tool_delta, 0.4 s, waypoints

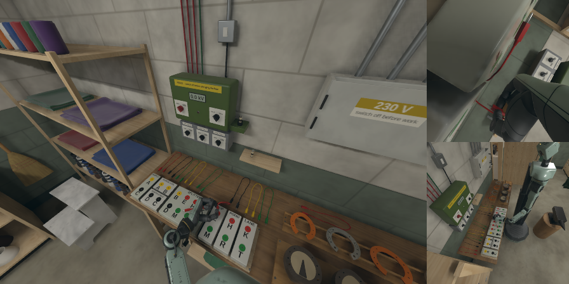R 28 728 374, 98 11 18, -18 -2 98, 0, tips 23 43 129, 25 68 131, 8 55 76, -14 52 67. Base. Head -62 38. Camera 839, 0 62 79, 100 0 0

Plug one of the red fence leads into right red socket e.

R530499503498499501501t504526484i506475481m500499501r500500500 B500500501
